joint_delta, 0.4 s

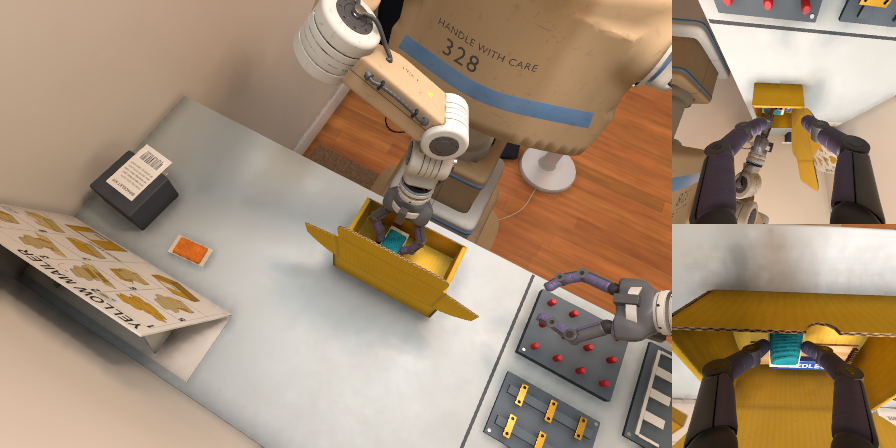R joints 104 -12 -117 100 -65 -8 112, 359 -27 44, 29 -1 -96, 1 100 -1, 35, tips 0 -24 146, 0 28 147. L joints 119 66 -124 111 -41 32 -27, 377 252 173, 8 -67 -74, 99 12 -1, 40, tips 0 29 146, 0 -28 147. Torso joints 526. Base. Camera 704 33 873, -36 -20 -91, -50 87 1

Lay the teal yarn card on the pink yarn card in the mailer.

R481498485481512485485501t500499500i500501500 L499500500499500501500501t500500500i500500500 B500500500
